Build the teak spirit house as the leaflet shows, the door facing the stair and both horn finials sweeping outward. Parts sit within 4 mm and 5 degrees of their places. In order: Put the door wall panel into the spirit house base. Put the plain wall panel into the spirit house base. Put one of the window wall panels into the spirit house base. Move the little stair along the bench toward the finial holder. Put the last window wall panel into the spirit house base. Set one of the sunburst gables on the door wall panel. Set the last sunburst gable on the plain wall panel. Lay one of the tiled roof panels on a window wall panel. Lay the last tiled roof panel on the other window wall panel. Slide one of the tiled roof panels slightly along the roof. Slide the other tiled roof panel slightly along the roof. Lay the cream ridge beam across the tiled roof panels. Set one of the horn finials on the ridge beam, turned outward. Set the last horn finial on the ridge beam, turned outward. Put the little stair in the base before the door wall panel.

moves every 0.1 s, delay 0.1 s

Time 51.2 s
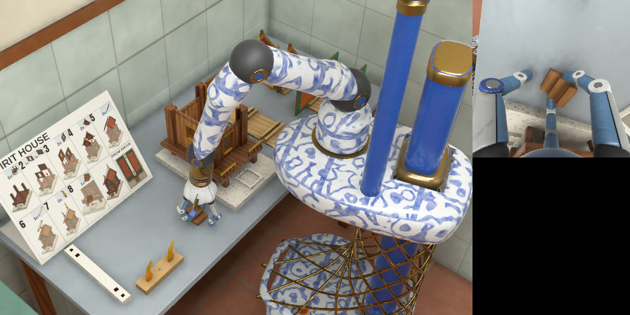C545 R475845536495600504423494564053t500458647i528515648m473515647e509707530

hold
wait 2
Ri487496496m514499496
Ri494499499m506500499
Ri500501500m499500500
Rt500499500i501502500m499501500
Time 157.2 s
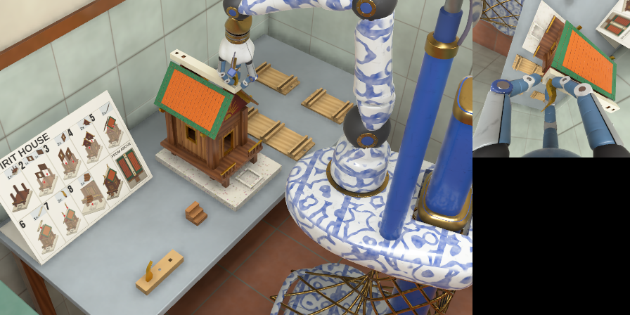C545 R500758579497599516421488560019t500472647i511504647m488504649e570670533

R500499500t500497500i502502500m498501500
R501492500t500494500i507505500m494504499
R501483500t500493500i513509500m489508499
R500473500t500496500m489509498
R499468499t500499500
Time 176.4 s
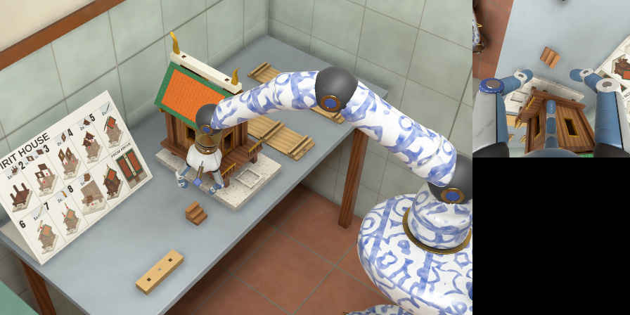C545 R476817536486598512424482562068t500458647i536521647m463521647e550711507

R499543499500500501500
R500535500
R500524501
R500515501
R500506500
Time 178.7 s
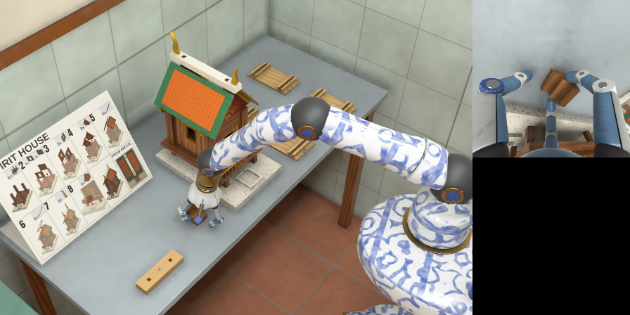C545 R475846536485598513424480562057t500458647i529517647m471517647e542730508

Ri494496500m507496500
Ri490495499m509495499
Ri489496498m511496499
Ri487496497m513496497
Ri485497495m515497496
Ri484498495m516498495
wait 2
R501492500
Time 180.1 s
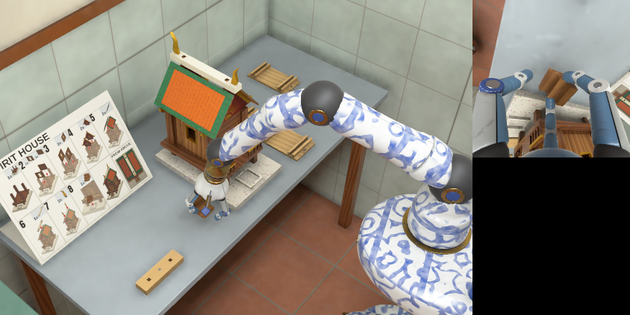C545 R484831533480597513425477562053t500458647i527514648m473514648e549712506

R550481515499501506500
R549490527499501506500
R545498537499501505500
R540503543499501505500
R534507545
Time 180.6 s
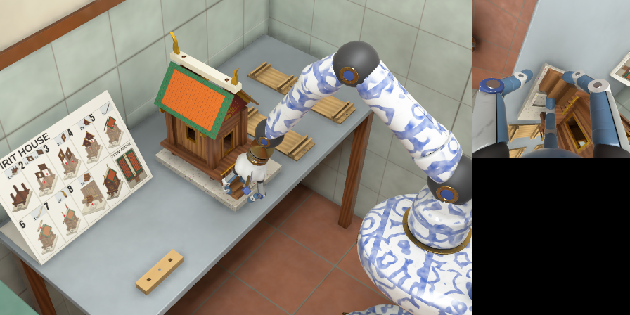C545 R507827547470595512429470564053t500458647i527514648m473514648e566699521

R529509545500501502500
R521510538
R513510530
R506510518
R501510509
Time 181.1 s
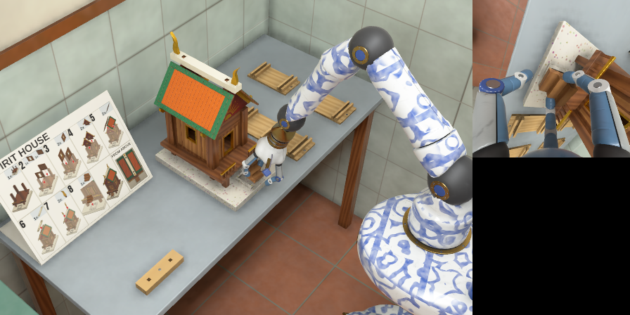C545 R517832565469594512430468564053t500458647i527514648m473514648e574704537

R499506502
hold
hold
hold
hold
R493504504502501499500
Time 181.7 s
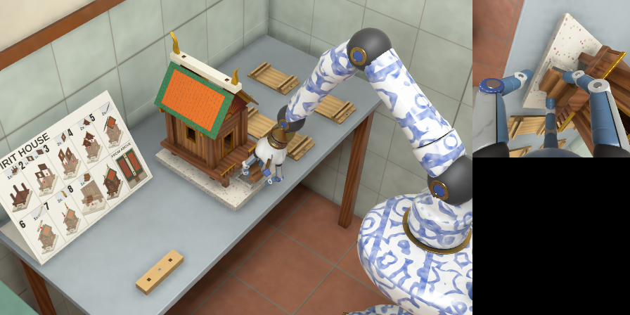C545 R516833566469594512430468564053t500458647i527514648m473514648e574705537

R486508507503502498500
R488509506
R495506504
R500504502
R501503500
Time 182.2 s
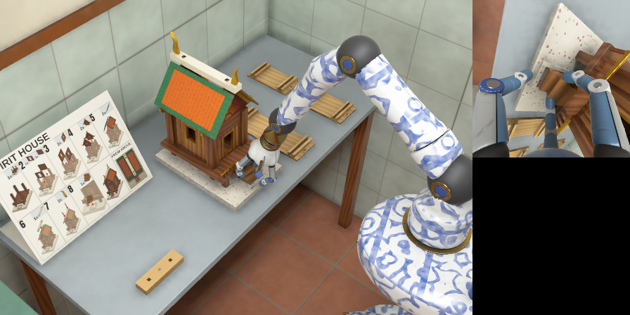C545 R512837568471594515431468565053t500458647i527514648m473514648e568709536

R502502500501500500500
R504501501
R503501501500500499500
R501501500500500497500
R498502500500500495500
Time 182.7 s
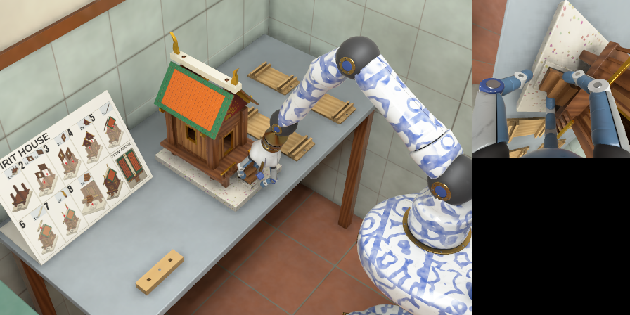C545 R513838568472595515430469564053t500458647i528514648m473514648e567709535

R497503499500500493500
R496504500500501492500
R496503499500501492500
R497502499500500494500
R498501500500500496500
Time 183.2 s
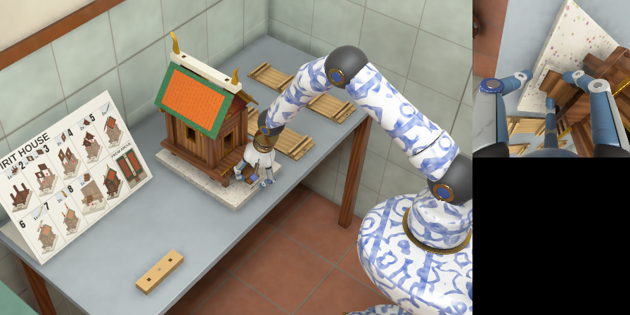C545 R512839568484598515427478565053t500458647i528514648m473514648e561712530

hold
R499501499
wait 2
Ri490498497m512497497
Ri496500499m504499499
Ri501500500m500501500
Rt500498500i501501500m499501500
Rt500497500i502501500m499501500
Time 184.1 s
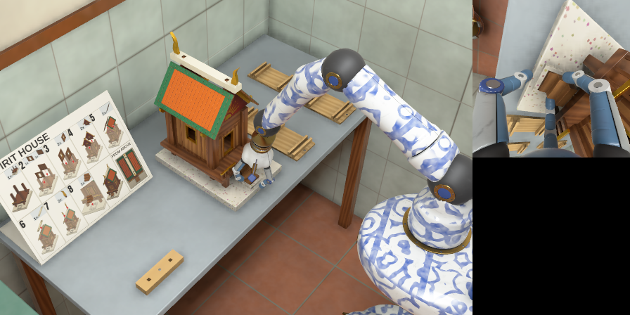C545 R512840568486598515427479565055t500458647i528514647m470515648e559713529

R500499500t500496500i502502500m499501500
R502495499t500494500i506504500m495504499
R504488497t500497500i508506500m491507499
R506476495t500500499m494506499
R507466494t500503500m497503499
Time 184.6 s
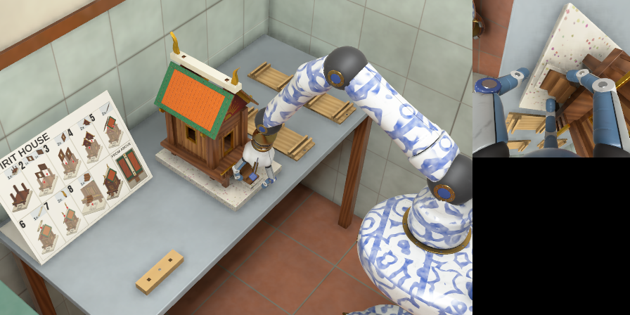C545 R513835567486598516427479565070t500453647i535519647m463520647e562709528

R507460494t500504500
R506460495t500504500
R504466497t500503500m501500500
R503473497
R502482498
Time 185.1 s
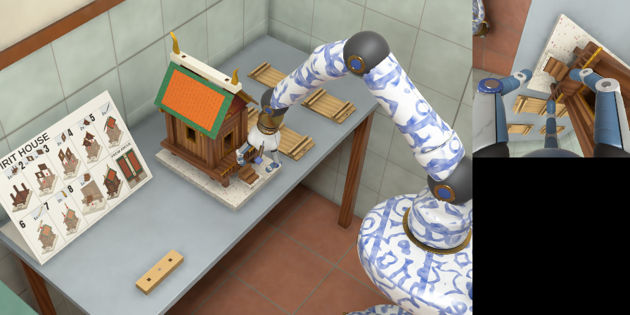C545 R516817565486598516427479565068t500458646i537520647m464521647e570696522

R501489499
R501495500
hold
hold
hold
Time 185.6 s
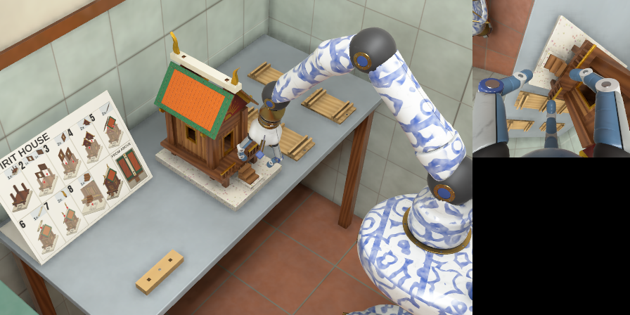C545 R516814564486598516427479565068t500458646i537520647m464521647e571694521

hold
hold
hold
hold
hold
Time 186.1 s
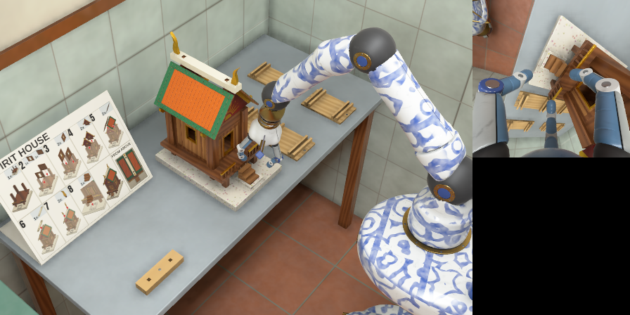C545 R516814564486598515427479565068t500458646i537520647m464521647e571694521

done
